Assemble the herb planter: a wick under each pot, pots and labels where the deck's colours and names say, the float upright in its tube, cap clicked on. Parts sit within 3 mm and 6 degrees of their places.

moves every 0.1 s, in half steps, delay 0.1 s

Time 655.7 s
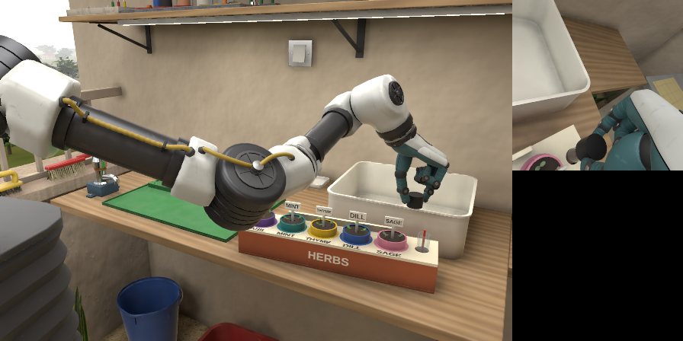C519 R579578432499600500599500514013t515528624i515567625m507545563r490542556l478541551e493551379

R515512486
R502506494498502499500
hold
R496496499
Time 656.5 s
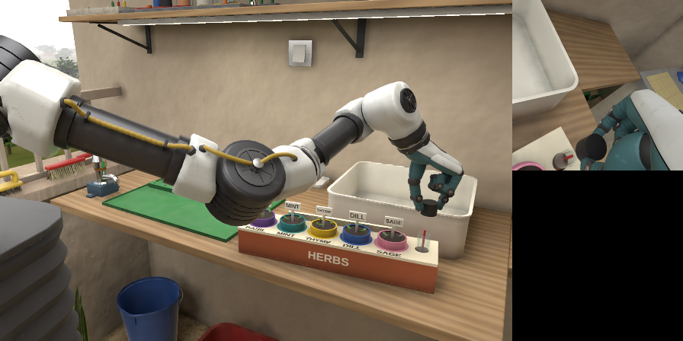C519 R583580430500600500599500511013t515528624i515567625m507545563r490542556l478541551e493550381

R491508499500500490500
R490512497500500486500
R490512497502500484500
R490512497503500482500
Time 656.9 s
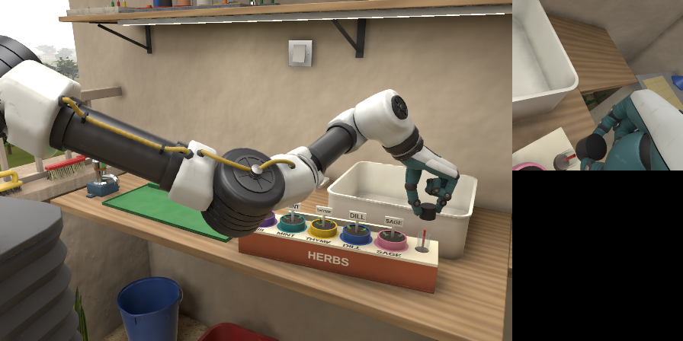C519 R582582430508600500599493511013t515528624i515567625m507545563r490542556l478541551e492552377

R488512499503500485500
R490514500503500485500
R491512499502500484500
R491512499502500484500
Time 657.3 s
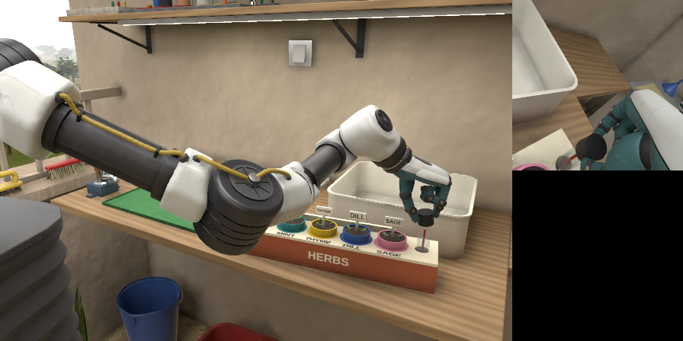C519 R581586430519598502598481511013t515528624i515567625m507545563r490542556l478541551e491553369

R491508499502500484500
R493512500
R493516500
R496512499
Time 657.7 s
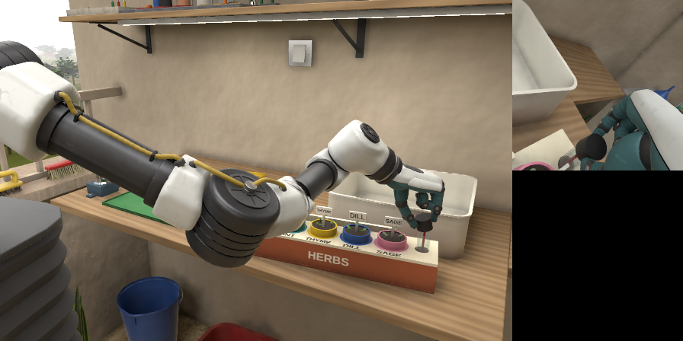C519 R581589429527596503596473511013t515528624i515567625m507545563r490542556l478541551e490555364

hold
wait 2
R496498499
hold
R497500500
